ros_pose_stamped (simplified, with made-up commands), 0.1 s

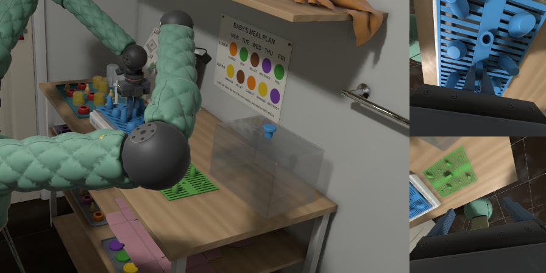R 600 -129 313, 0 0 -100, 0 -100 0, 110. L 591 326 96, 0 0 -100, 97 24 0, 12. Camera 257 -1306 798, 32 85 -42, 94 -31 10
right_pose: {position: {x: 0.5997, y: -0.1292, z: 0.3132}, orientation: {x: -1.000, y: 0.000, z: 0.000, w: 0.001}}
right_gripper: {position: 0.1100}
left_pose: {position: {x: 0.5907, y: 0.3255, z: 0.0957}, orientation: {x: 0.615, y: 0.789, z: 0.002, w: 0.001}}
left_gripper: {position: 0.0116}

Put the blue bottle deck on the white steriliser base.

right_pose: {position: {x: 0.6001, y: -0.1294, z: 0.3130}, orientation: {x: -1.000, y: 0.000, z: 0.000, w: 0.001}}
left_pose: {position: {x: 0.5892, y: 0.3258, z: 0.0959}, orientation: {x: 0.615, y: 0.788, z: 0.002, w: 0.000}}
left_gripper: {position: 0.0004}
